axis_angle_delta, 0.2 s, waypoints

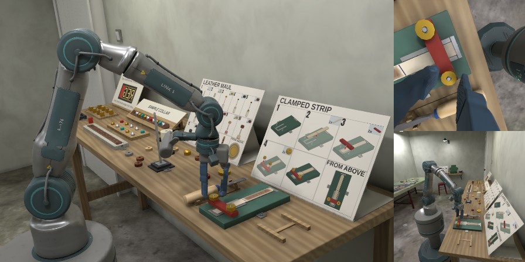R 384 -265 883, -6 7 -100, -63 77 9, 36. Camera -395 -1073 1434, 65 69 -30, 71 -70 -9

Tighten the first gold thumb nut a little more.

position: 0.2 -0.3 -1.4; rotation: 0.43 0.14 0.89 0.1; gripper: 1.5
